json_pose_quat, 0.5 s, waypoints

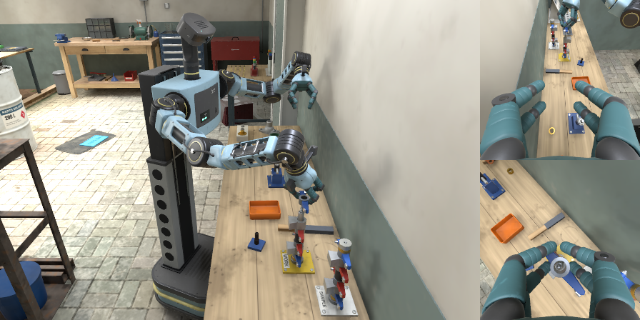R 624 -331 260, 15 48 -86, 95 -31 0, 3, tips 19 -12 128, 19 8 126, -19 21 131, -19 -20 131. L 488 118 381, 27 -74 -62, -94 -34 0, 43, tips 19 29 131, 19 -30 131, -19 -30 131, -19 30 131. Base. Camera 780 -1151 800, -36 81 -46, 91 40 -1
{"right": {"position": [0.624, -0.331, 0.260], "rotation": [0.154, -0.780, -0.569, -0.210], "gripper": 0.003, "thumb": [0.019, -0.012, 0.128], "index": [0.019, 0.008, 0.126], "middle": [-0.019, 0.021, 0.131], "ring": [-0.019, -0.020, 0.131]}, "left": {"position": [0.488, 0.118, 0.381], "rotation": [0.252, 0.737, -0.515, 0.357], "gripper": 0.043, "thumb": [0.019, 0.029, 0.131], "index": [0.019, -0.030, 0.131], "middle": [-0.019, -0.030, 0.131], "ring": [-0.019, 0.030, 0.131]}, "base": [0.000, 0.000, 0.000]}

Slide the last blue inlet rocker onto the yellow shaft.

{"right": {"position": [0.621, -0.337, 0.221], "rotation": [0.149, -0.785, -0.563, -0.213], "middle": [-0.019, 0.006, 0.126], "ring": [-0.019, -0.006, 0.126]}, "left": {"index": [0.019, -0.029, 0.131], "middle": [-0.019, -0.031, 0.131]}}
